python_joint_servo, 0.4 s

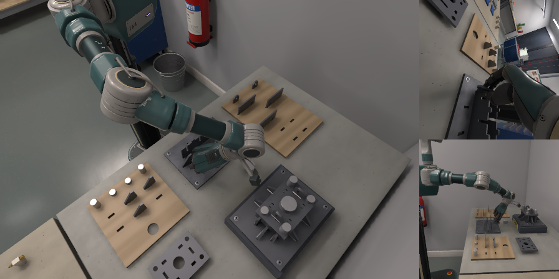R joints 88 27 -120 59 -74 111 -36, 510 -238 935, -41 19 -89, -54 -84 7, 0, tips 15 39 124, 24 54 125, 6 55 125, -10 42 56, -22 42 51. Torso joints 770. Base. Camera 730 -512 1641, -30 44 -84, 85 53 -2
arm.servo_j([1.543, 0.466, -2.094, 1.037, -1.286, 1.933, -0.630])
arm.gripper.move(0.000)
arm.move_thumb(0.015, 0.039, 0.124)
arm.move_index(0.024, 0.054, 0.125)
arm.move_middle(0.006, 0.055, 0.125)
arm.move_ring(-0.010, 0.042, 0.056)
arm.move_little(-0.022, 0.042, 0.051)
torso.move(0.770)
base.move(0.000, 0.000, 0.000)

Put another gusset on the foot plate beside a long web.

arm.servo_j([1.513, 0.336, -2.126, 1.074, -1.431, 1.867, -0.771])
arm.move_thumb(0.017, 0.061, 0.115)
arm.move_index(0.022, 0.044, 0.120)
arm.move_middle(0.005, 0.045, 0.120)
arm.move_ring(-0.011, 0.042, 0.056)
arm.move_little(-0.021, 0.041, 0.052)
